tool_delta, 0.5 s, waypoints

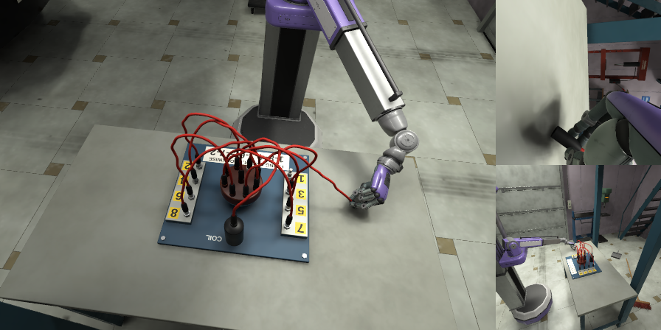R 349 799 425, -74 67 -9, 2 -11 -99, 9, tips 15 34 122, 23 60 122, 6 57 123, -8 29 71, -16 31 62. Base. Camera 823, 2 82 57, 100 -2 0

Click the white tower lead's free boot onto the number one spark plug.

R477500488500500500491t502519492i499490497m500491496r500499494l500501495 B500500500
